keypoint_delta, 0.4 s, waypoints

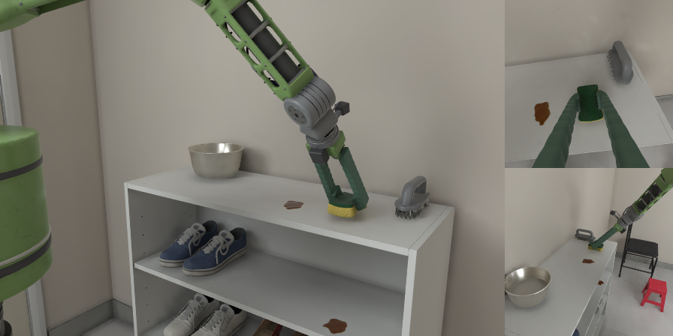R 231 317 1033, 38 76 52, 82 0 -58, 41. Camera 1224, 0 23 97, 100 0 0

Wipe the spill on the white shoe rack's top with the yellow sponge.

R440490539502500497495501503
